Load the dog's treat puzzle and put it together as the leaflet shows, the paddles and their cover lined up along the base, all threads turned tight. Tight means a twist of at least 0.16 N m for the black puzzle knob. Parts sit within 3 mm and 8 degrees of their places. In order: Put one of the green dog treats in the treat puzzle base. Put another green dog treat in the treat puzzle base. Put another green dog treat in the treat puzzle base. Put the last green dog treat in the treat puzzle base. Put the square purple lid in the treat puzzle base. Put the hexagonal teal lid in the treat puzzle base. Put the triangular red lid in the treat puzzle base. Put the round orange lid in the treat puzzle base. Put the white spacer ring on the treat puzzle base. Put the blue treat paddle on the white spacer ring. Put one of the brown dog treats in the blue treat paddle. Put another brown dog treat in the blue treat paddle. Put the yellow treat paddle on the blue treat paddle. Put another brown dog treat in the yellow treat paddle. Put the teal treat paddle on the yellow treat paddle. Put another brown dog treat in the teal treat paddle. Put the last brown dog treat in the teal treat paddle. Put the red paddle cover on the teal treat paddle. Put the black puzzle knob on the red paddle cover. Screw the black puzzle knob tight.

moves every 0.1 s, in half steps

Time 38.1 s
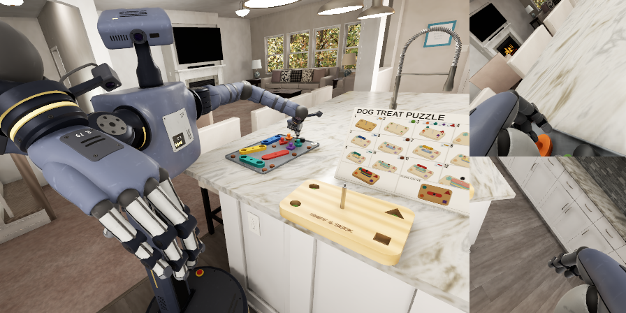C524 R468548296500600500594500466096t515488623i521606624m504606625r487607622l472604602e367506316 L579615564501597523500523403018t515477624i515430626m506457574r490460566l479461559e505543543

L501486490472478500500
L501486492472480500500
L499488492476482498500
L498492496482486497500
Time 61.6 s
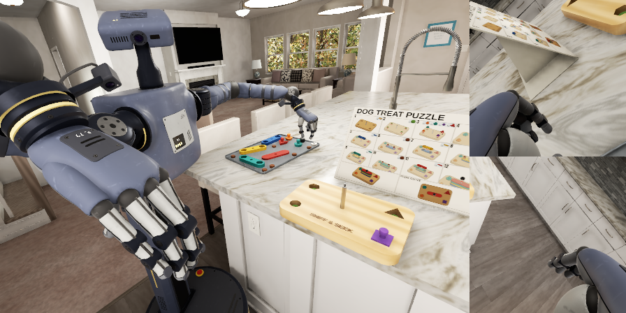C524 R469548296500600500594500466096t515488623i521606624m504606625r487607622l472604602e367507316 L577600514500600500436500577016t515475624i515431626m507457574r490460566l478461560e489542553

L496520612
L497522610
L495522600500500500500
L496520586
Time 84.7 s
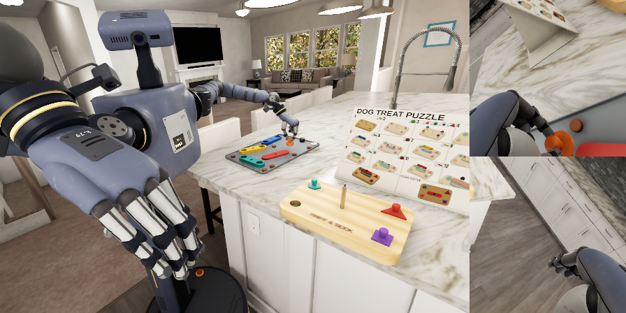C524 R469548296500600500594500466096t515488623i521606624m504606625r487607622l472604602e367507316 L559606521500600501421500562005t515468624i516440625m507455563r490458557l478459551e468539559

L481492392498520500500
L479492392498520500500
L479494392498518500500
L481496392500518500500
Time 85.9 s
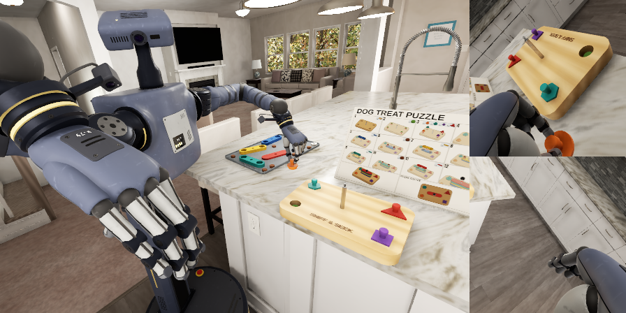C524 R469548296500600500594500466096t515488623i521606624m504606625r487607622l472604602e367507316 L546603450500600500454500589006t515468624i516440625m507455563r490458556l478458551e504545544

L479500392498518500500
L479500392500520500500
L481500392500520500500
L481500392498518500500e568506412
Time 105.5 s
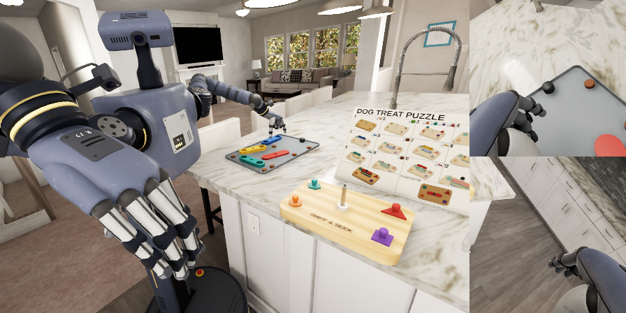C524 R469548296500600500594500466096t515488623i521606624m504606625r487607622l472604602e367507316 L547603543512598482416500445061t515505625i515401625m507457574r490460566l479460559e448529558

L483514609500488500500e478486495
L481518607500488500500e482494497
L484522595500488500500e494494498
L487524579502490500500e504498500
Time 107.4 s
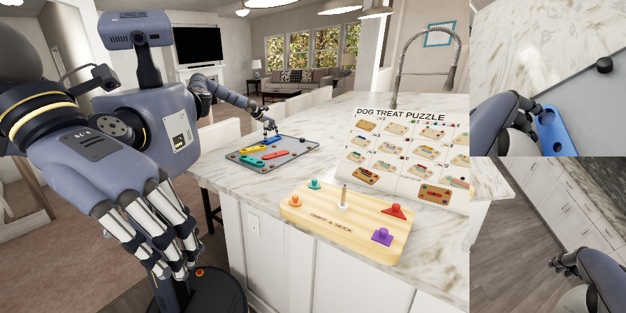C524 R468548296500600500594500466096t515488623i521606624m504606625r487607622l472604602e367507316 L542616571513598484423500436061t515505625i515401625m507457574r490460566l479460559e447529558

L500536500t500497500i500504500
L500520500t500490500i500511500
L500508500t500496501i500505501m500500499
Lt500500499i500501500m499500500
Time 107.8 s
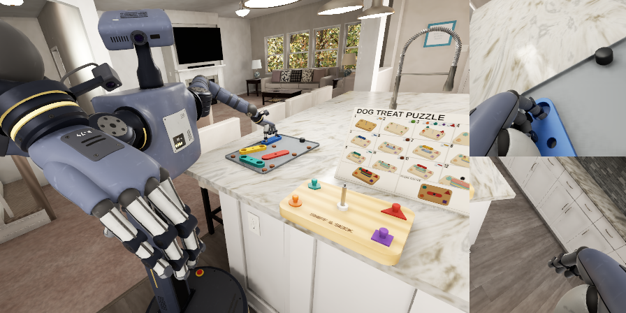C524 R469548296500600500594500466096t515488623i521606624m504606625r487607622l472604602e367507316 L542621571513598484423500436052t515499625i515408626m507457574r490460566l479460559e449532559

Lt500499500i501503500
Lt500489500i501512500m500500498r500500498l500500499
Lt500481501i501520500m500500497r500500497l500500497
L500496500t501479500i501520500
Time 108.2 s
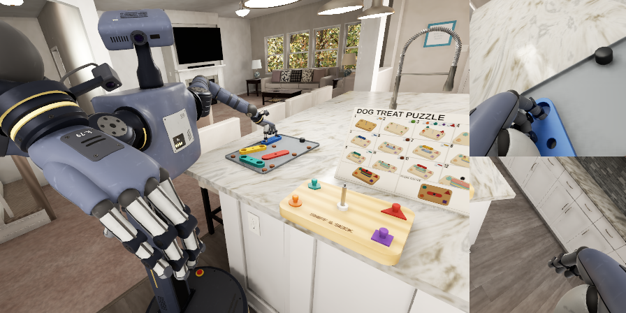C524 R469548296500600500594500466096t515488623i521606624m504606625r487607622l472604602e367507316 L542621571513598484423500436049t515498625i515411626m506457572r490460564l479460557e449532559

L500486498t501479499i501520499m500500497r500500497
L502474494500502500500m500500497r500500497l501499498
L507464480500506500500t500480500m500500497l501499498
L517456461500510500500m500500497r500500497l501499498
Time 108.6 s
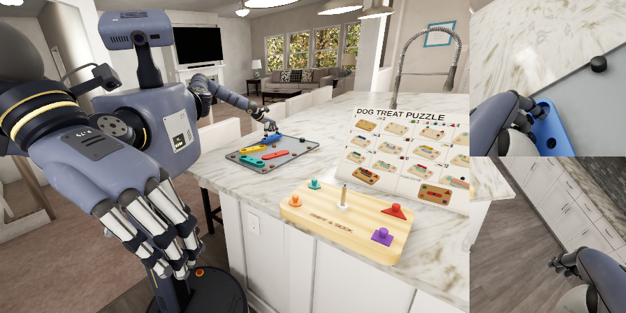C524 R469548296500600500594500466096t515488623i521606624m504606625r487607622l472604602e367507316 L544615568513598483421500439049t515498625i515411626m506457568r490460561l479460555e448529558

L528456438500514500500m500500497l500500498e498498500
L536458418500520500500t501479500m500500497r500499497l500500498
L540462406500522500500
L539468402500524500500t502479500m500499497r500499498l500499498
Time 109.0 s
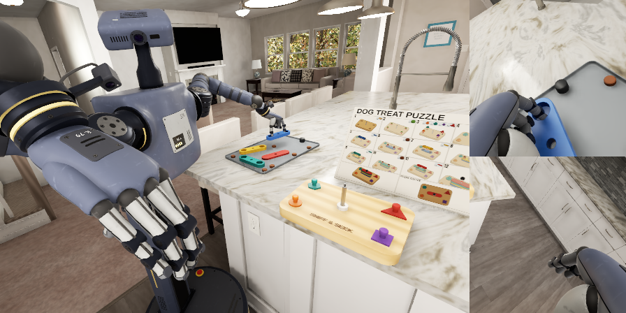C524 R469548296500600500594500466096t515488623i521606624m504606625r487607622l472604602e367507316 L551606550510598482413500451049t515498625i515411626m506457565r490459558l479459553e450529558

L539472400500524500500
L537474398500524500500
L535476396498526500500m500499499r499499499
L533476396498526500500
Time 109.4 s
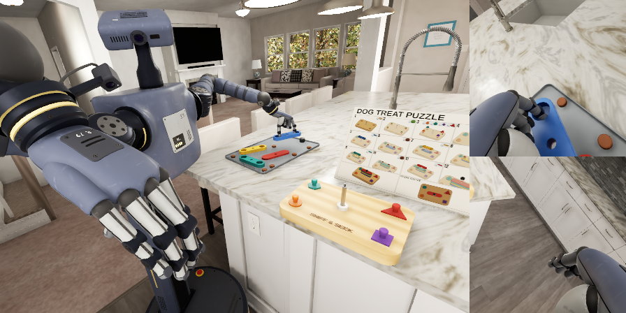C524 R469548296500600500594500466096t515488623i521606624m504606625r487607622l472604602e367507316 L559601527507598480405500468050t515498625i515411626m506455563r490458556l478459551e459531559

L531478396500526500500
L531480396500526500500
L529482394498524500500
L527484394498524500500
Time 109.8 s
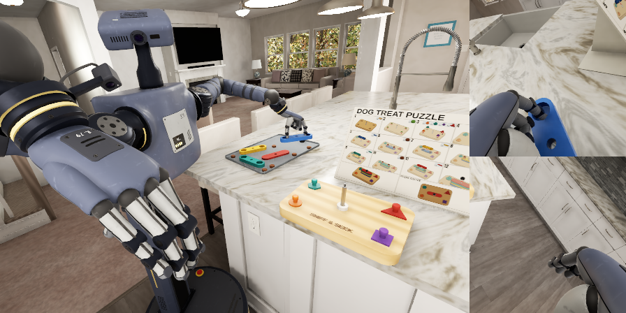C524 R469548296500600500594500466096t515488623i521606624m504606625r487607622l472604602e367507316 L565597504503598479401500486050t515498625i515411626m506455563r490458556l478458551e472535558

L525484393500526500500
L523484393500526498500
L519484391500526498500
L517486391500526500500
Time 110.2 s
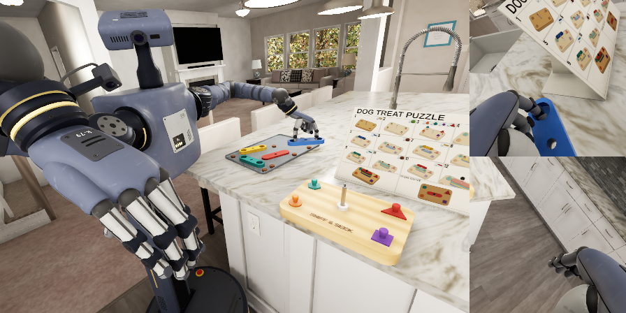C524 R469548296500600500594500466096t515488623i521606624m504606625r487607622l472604602e367507316 L569593481499598479400500506050t515498625i515411626m506455563r490458556l478458551e488541553

L517486391500524500500
L515486391500524500500e579522455
L513488391498526500500e578516447
L511488391498526500500e574516443
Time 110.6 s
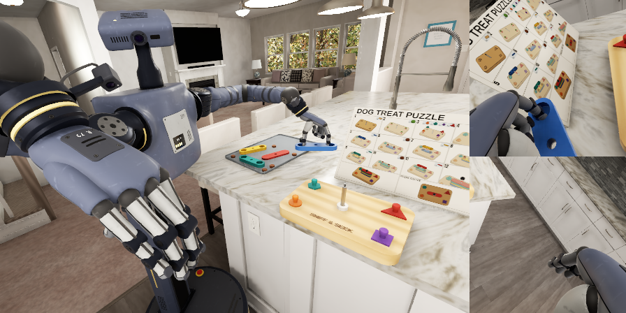C524 R469548296500600500594500466096t515488623i521606624m504606625r487607622l472604602e367507316 L572591457495598480403500525050t515498625i515411626m506455563r490458556l478458551e505546543

L507490390500524500500e572514437
L505490390500524498500e569508432
L505490390500526498500e563510430
L503490390500526500500e559512424
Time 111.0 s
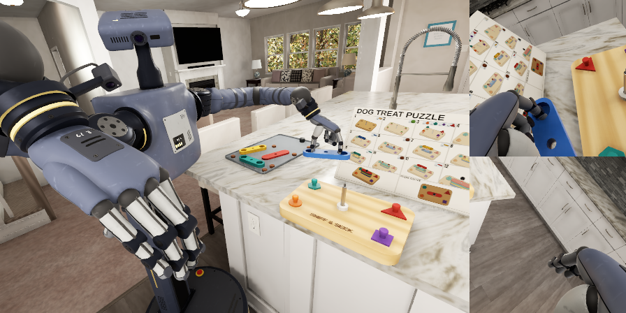C524 R469548296500600500594500466096t515488623i521606624m504606625r487607622l472604602e367507316 L573589433491598482410500543050t515498625i515411626m506455563r490458556l478458551e520549528

L499492390498524500500e556506418
L497494390498524500500
L497494390498524500500
L495494391500524498500
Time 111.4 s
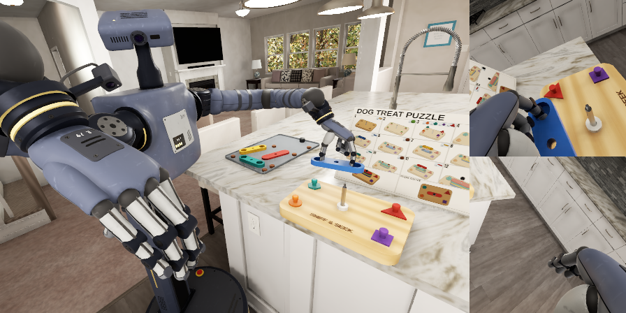C524 R469548296500600500594500466096t515488623i521606624m504606625r487607622l472604602e367507316 L572588409487598483419500559050t515498625i515411626m506455563r490458556l478458551e531550510

L495496401500522498500
L494500415498520500500
L494504437498514500500
L497506460500508498500
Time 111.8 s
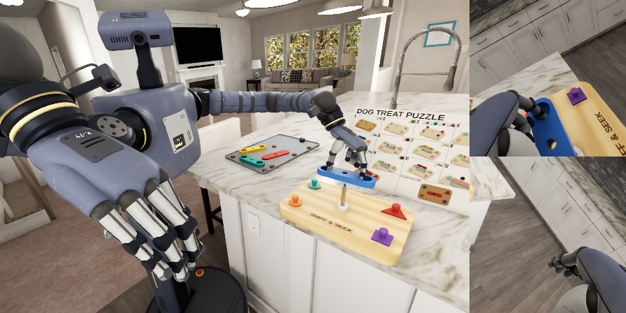C524 R469548295500600500594500466096t515488623i521606624m504606625r487607622l472604602e367507316 L571588392485598485428500569050t515498625i515411626m506455563r490458556l478458551e536552494

L497504482500504498500
L498500494
hold
hold
L500510502e500498502
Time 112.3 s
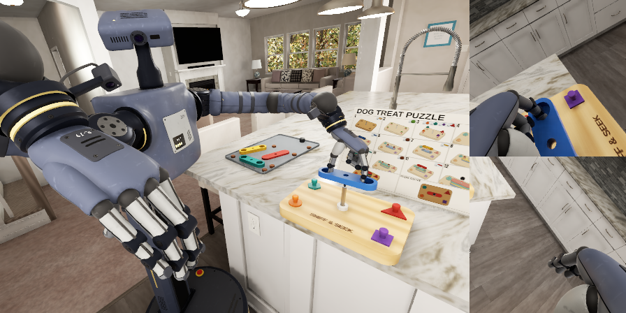C524 R469548296500600500594500466096t515488623i521606624m504606625r487607622l472604602e367507316 L571588390486598485429500570050t515498625i515411626m506455563r490458556l478458551e537552491

L502522500e500502500
L502528500
L500530500
L498534502
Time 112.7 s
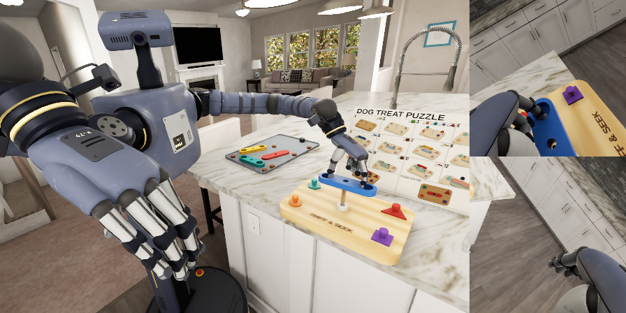C524 R469548296500600500594500466096t515488623i521606624m504606625r487607622l472604602e367507316 L571594390486598485429500570050t515498625i515411626m506455563r490458556l478458551e536554491

L498542502
L500554500
L500558498
L500548500
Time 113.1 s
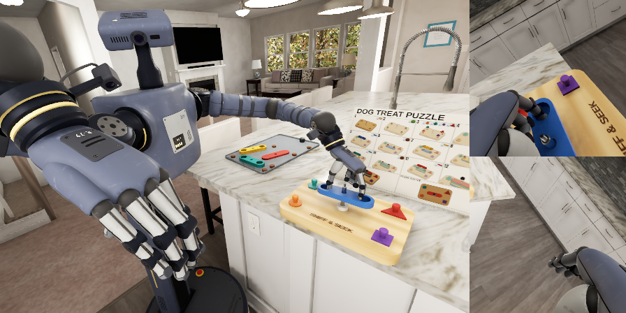C524 R469548296500600500594500466096t515488623i521606624m504606625r487607622l472604602e367507316 L571605390486598485429500570050t516499625i515411626m506455563r490458556l478458551e535559491

L500532500
L500516500
hold
hold
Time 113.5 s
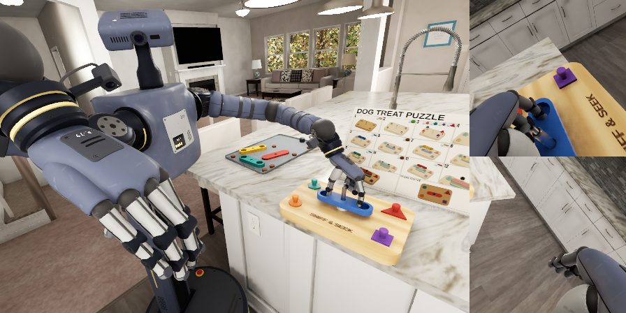C524 R469548296500600500594500466096t515488623i521606624m504606625r487607622l472604602e367507316 L571609390486598485429500570050t516499625i515411626m506455563r490458556l478458551e535561491

L498502500
Lt501484500i501514500r500499500
Lt500495500i500505500
L500498500t500501500i500499500r500501500
L500496500t500502500i500498500r500501500
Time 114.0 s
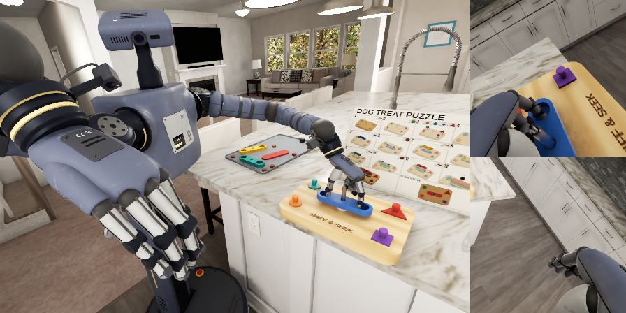C524 R469548296500600500594500466096t515488623i521606624m504606625r487607622l472604602e367507316 L571610390486598485429500570052t515500624i515410625m506455563r490458556l478458551e535562491

L500494500t500503500i500497500
L500482500t500504500i500496500
L500468504500498500500t500505500i500493500m500501505r500501504l500501501
L499464518500494500500t500503500i500494500m500502507l501502505e501478520
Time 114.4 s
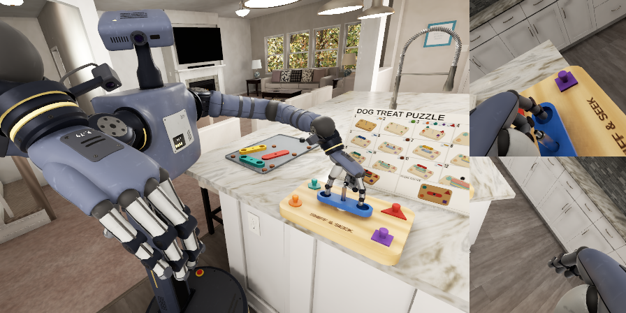C524 R469548296500600500594500466096t515488623i521606624m504606625r487607622l472604602e367507316 L571606390486598485428501570059t515504624i515405626m506455563r490459557l478459551e535560492

L497470538502490500500m500501508r500501507l500501504e498478532
L496478564504482498500i500499500m500500506l500501503e488484557
L492484588504474498500t500496500i500504500m500500505r500500505l500501505e481486571
L491492602504470498500t500488500i500512500e472490582
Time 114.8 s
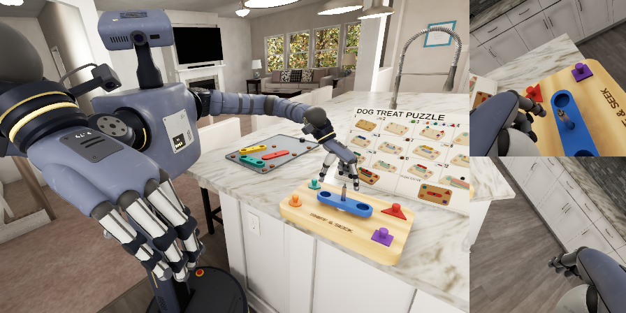C524 R469548295500600500594500466096t515488623i521606624m504606625r487607622l472604602e367507316 L570601403489598485420500560060t515505625i515402626m506456572r490460564l478461556e533556503

L491498608504468498500e466490584
L491502610504466498500t499489500i500510500
L491502610506466498500t499489500i500511500
L493504610506468498500t500489500i500511500
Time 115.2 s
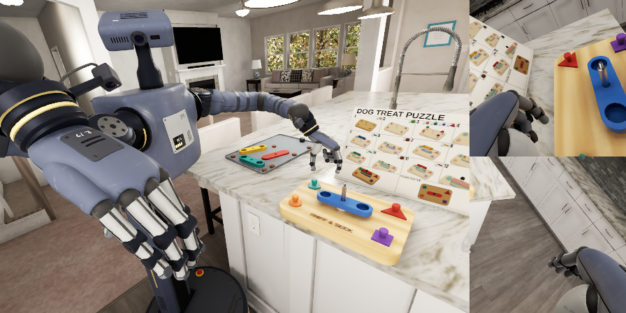C524 R469548296500600500594500466096t515488623i521606624m504606625r487607622l472604602e367507316 L569600427495599486407501538039t515491625i515416626m506457574r490460566l478461560e525554521

L493506610506468500500t500490500i500511500
L491508610506466500500t500491500i500505500
L491508610506466498500t500492500i500506500
L493508610506468500500t500501499
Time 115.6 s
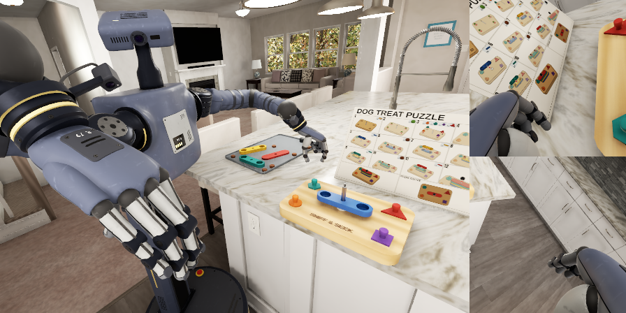C524 R469548296500600500594500466096t515488623i521606624m504606625r487607622l472604602e367507316 L567602451499599489401501513023t515479625i515426626m506457574r490460566l478461560e513552536

L493508608506468500500t501495498i501512498m500500499r500500499l501499499
L493512608508468501500t500498499i500503499m500500501r500500501l501500500
L493512608506466500500t501490499i501508498m500500499r500500499l501500499
L493512610506466502500t500501501i499496501m500500501r500500501l500500501
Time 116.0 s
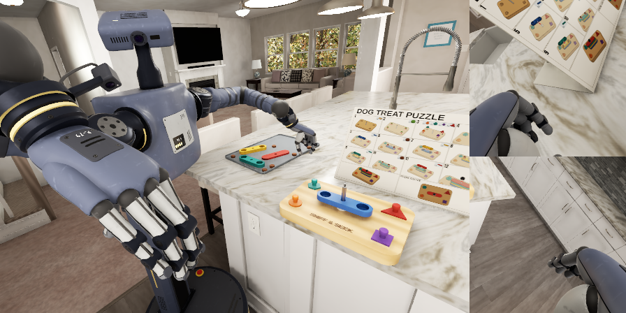C524 R469548296500600500594500466096t515488623i521606624m504606625r487607622l472604602e367507316 L566604475501600493401500488015t515475623i516434624m506457574r490460566l479461559e500548546

L493514610506468502500t500499500i500502500r500500499l500500499
L493516608506468502500t499503501i499496501r500500501l500500501
L493516606506468502500
L494516596506470502500
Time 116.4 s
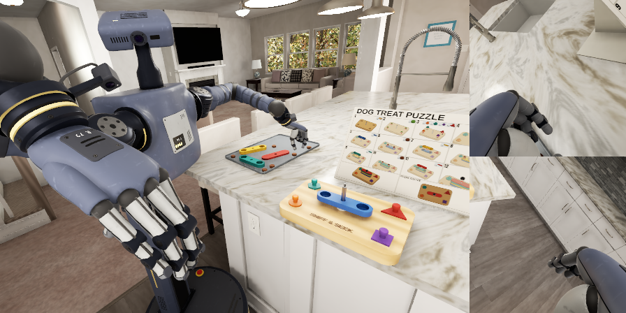C524 R468548296500600500594500466096t515488623i521606624m504606625r487607622l472604602e367507316 L564608499501600497407500464016t515476624i515432625m506457574r490460566l479461560e489543553

L495516582504474502500
L496516560504482500500
L497516540504488500500l500500499
L499510520
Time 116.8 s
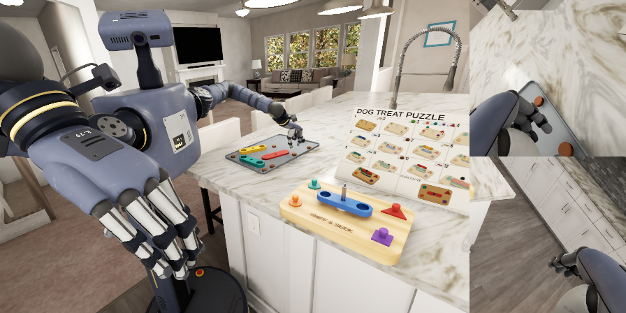C524 R468548296500600500594500466096t515488623i521606624m504606625r487607622l472604602e367507316 L563611513500600500413500451017t515476624i515431625m506457574r490460567l479461560e484540555

L500502504500498500500
hold
hold
L500514500
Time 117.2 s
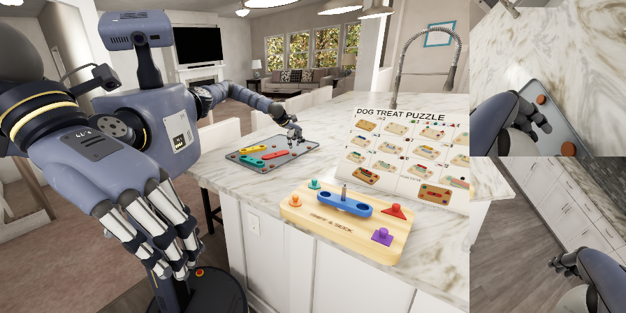C524 R469548296500600500594500466096t515488623i521606624m504606625r487607622l472604602e367507316 L563612514500600500413500450017t515476624i515431625m506457574r490460567l478461559e484540555

L500528500
L500538498
L500540500
L500534500
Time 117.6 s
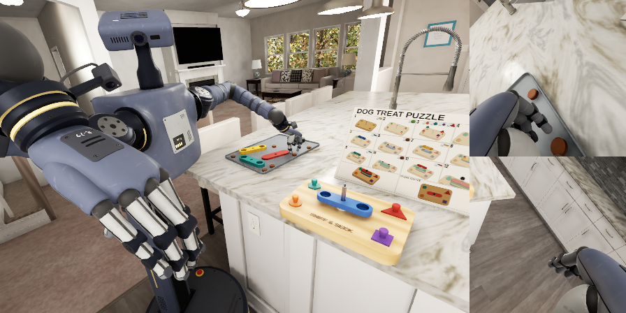C524 R469548296500600500594500466096t515488623i521606624m504606625r487607622l472604602e367507316 L564620514500600500413500450017t515476624i515431625m506457574r490460567l478461559e486542554

L498524500t500495500i500504500
L500514500
L500506500t500495500i500505500
Lt500495500i500505500
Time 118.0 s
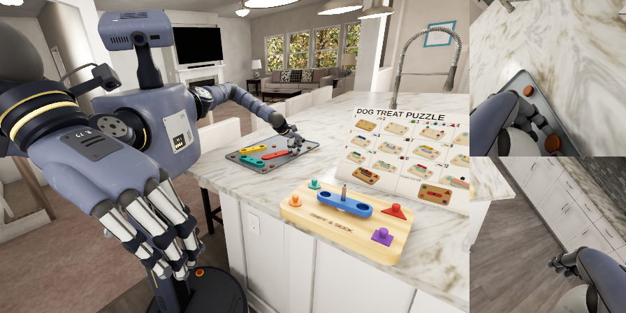C524 R469548296500600500594500466096t515488623i521606624m504606625r487607622l472604602e367507316 L563622514500600500413500450011t515472625i515434626m506457574r490460567l478461559e488543553

Lt501500500i500501500
Lt500497499i500503499m500500499r500500498
Lm500500497r500500497l501499498
Lt500495499i500505499
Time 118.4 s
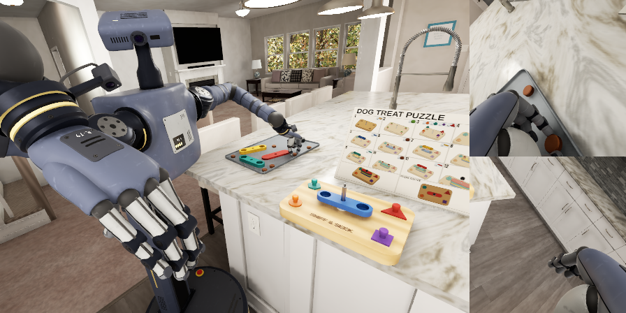C524 R469548296500600500594500466096t515488623i521606624m504606625r487607622l472604602e367507316 L563622514500600500413500450010t515471624i515435625m506457573r490460564l479461558e487543553

Lm500500497r500500497l501500498
L500494500m500500497l500500498
L498482496r500499498
L493470484
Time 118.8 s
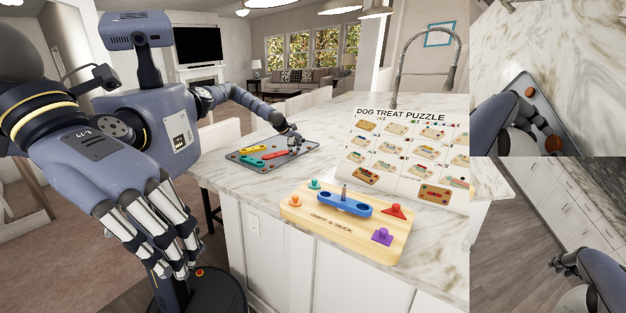C524 R469548296500600500594500466096t515488623i521606624m504606625r487607622l472604602e367507316 L563620513500600500413500450010t515471624i515436626m506456570r490459562l479460556e487543554

L486464467500498500500
L478458444
L471456424500498502500
L470456410500496502500
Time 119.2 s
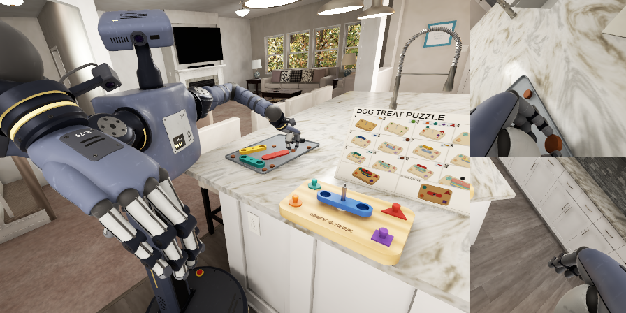C524 R468548296500600500594500466096t515488623i521606624m504606625r487607622l472604602e367507316 L558611500500600500414500449010t515471624i515436626m506456569r490459562l479460556e489543552

L470460404500496500500e562520468
L473462400500496500500
L477462396500496500500
L479468394500494502500
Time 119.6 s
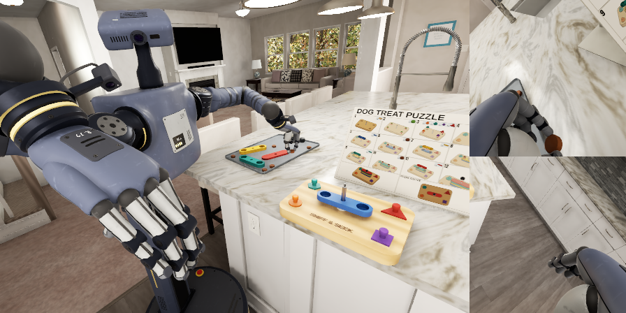C524 R468548296500600500594500466096t515488623i521606624m504606625r487607622l472604602e367507316 L552602478501600500416500446010t515471624i515436626m506456569r490459562l479460556e504549544

L485468395
L491470393500496502500e591514404
L495474393500494502500e587492394
L499474392e577474391
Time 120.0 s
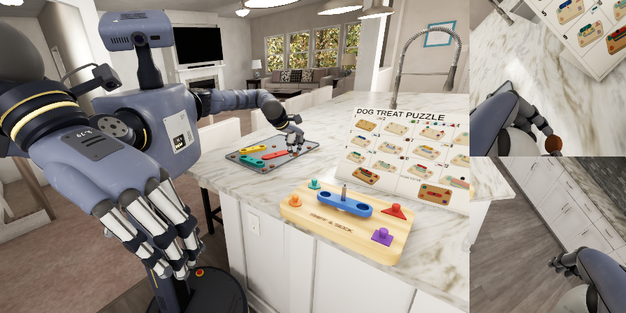C524 R469548296500600500594500466096t515488623i521606624m504606625r487607622l472604602e367507316 L550596455500600500418500442010t515471624i515436626m506456569r490459562l479460556e524551523

L503478392500496500500e566460388
L507482392500496500500e556450387
Re500502500 L513484391500496500500e544446385
L519488391500496500500e530440382
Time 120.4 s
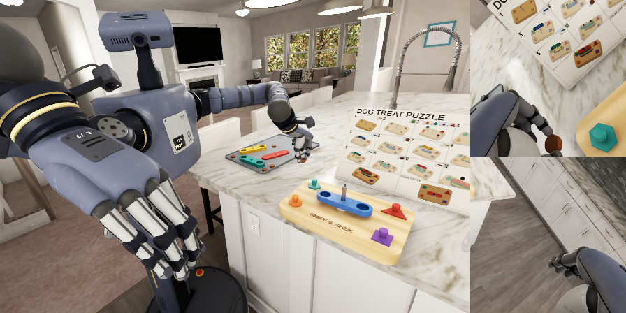C524 R469548296500600500594500466096t515488623i521606624m504606625r487607622l472604602e367508316 L552592431500600500420500440010t515471624i515436626m506456569r490459562l479460556e536542498

L523494393500496500500e518434383
L525504395500496500500e507446390
L531512398498496500500e498454388
L530526412498496500500e494484403
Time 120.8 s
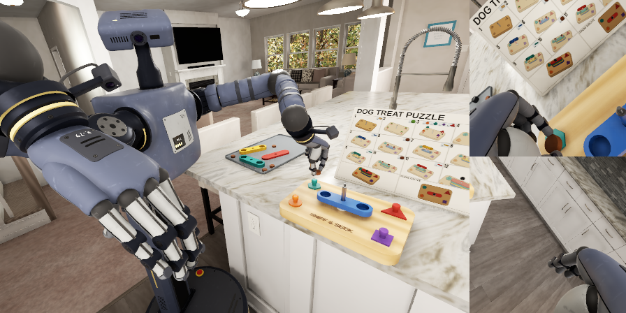C524 R468548296500600500594500466096t515488623i521606624m504606625r487607622l472604602e367507316 L558594408500600501422500437010t515471624i515436626m506456569r490459562l479460556e538529473

L527540432e495514427
L517546457498498500500e497530454
L509540483
L502526496
